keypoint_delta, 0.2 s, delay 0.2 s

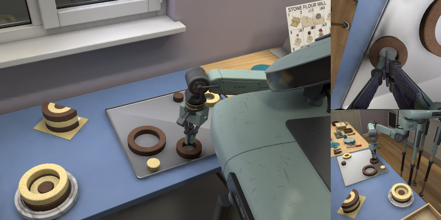R 108 803 850, 0 100 0, -79 -1 62, 0. Base. Camera 872, 1 62 78, 100 -2 0

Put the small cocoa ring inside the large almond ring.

R500515501504500497497500503 B500500500
